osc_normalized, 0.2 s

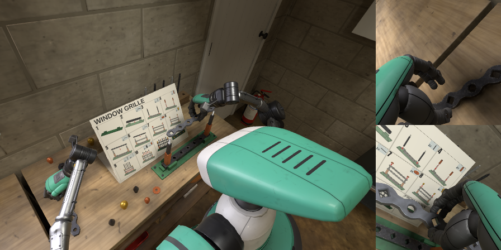R 439 -204 243, 3 -2 -100, 100 -7 3, 21, tips 13 29 124, 24 64 125, 5 66 125, -10 42 56, -20 37 58. L 587 324 48, 1 -2 -100, -26 -97 1, 39, tips 14 -20 124, 24 -74 126, 6 -74 126, -10 -40 66, -22 -40 59. Base. Camera 98 321 815, 41 -57 -71, -71 -69 15

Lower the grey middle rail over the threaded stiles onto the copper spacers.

[-0.010, 0.046, -0.067, -0.005, -0.001, 0.050, 0.86, 0.000, 0.000, 0.000, 0.000, 0.000, 0.000, 0.000, 0.000, 0.000, 0.000, 0.000, 0.000, 0.000, 0.000, 0.000, 0.000, 0.000, 0.000, 0.000, 0.000, 0.000, 0.18, 0.000, 0.000, 0.000, 0.000, 0.000, 0.000, 0.000, 0.000, 0.000, 0.000, 0.000, 0.000, 0.000, 0.000, 0.000, 0.000, 0.000, 0.000]
